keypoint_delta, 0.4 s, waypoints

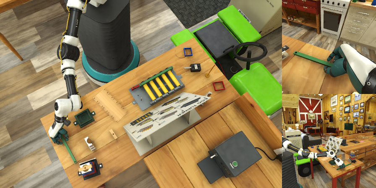R -390 1300 216, 28 87 -41, -83 0 -56, 10, tips 15 29 124, 15 64 125, 6 44 74, -10 40 66, -22 39 59. Base. Camera 1315, 3 93 36, 100 -3 0

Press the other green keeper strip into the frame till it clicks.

R501501501495500497503500502t500505500i500496500m500500500r500500500l500500500 B500500500
